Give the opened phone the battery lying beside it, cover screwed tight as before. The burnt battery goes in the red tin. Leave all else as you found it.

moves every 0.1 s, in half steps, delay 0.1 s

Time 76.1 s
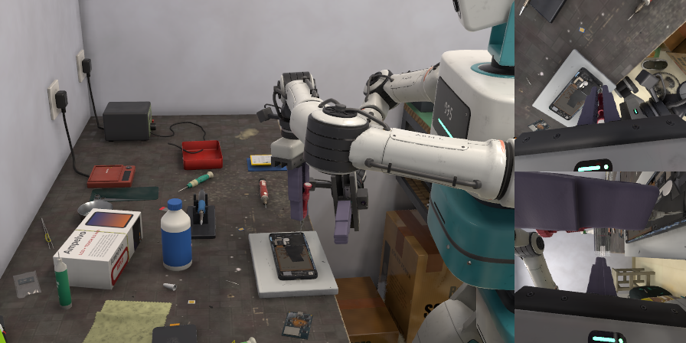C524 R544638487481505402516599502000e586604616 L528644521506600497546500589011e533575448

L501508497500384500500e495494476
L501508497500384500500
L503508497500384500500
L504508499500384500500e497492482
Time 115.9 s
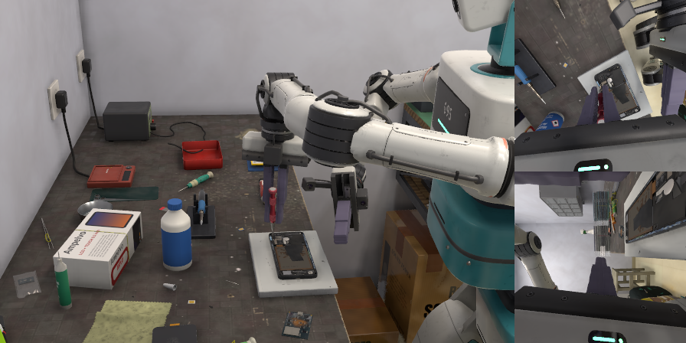C524 R544638487481505402516599502000e586604616 L515643515497600493594500465011e533571447

L502500499499614498500
L502498499500612500500
L501500497500612500500e495502476
L500500496499612498500
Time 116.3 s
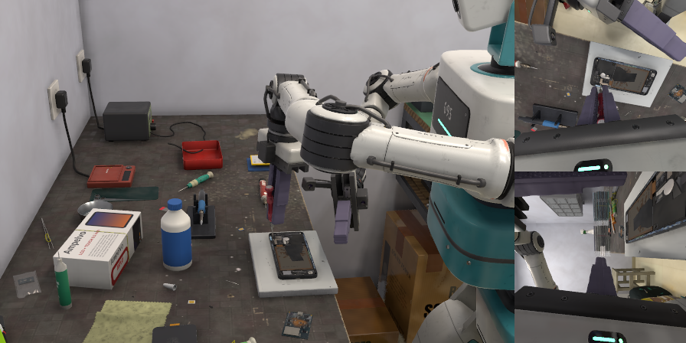C524 R544638487481505402516599502000e586604616 L515643515492600498534500406011e532572443

L501500497499614498500
L499500498500614500500e495506478
L499502498500612500500
L499502498500612500500
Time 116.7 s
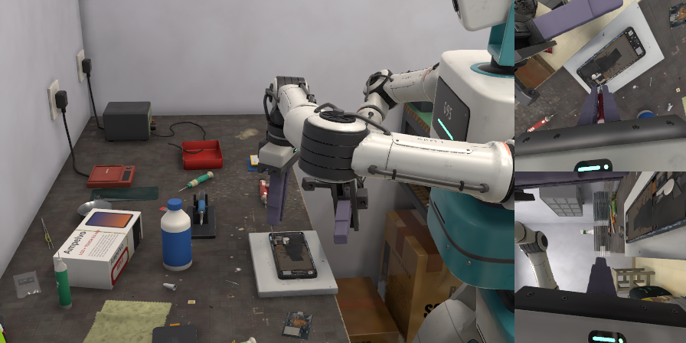C524 R544638487481505402516599502000e586604616 L515643514493600504450500413011e531573437

L499500498500614500500e498506490
L497500499500614500500
L497500499500614500500
L497500499500614500500
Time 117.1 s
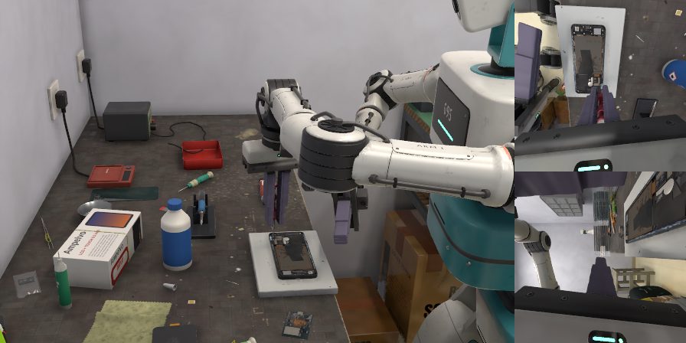C524 R544638487481505402516599502000e586605616 L515643514499600508401500483011e530575435

L498500501500614500500e501502513
L498500501498614501500
L496500501501614502500
L497500503501614502500
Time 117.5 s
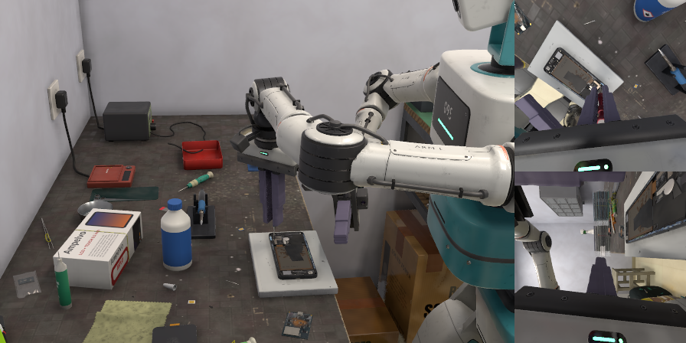C524 R544638487481505402516599502000e586604616 L514643514505600505424501565011e530577437

L499500503500612500500e504502526
L499500503500612500500
L499500503500614500500
L500500504500614500500e506496526
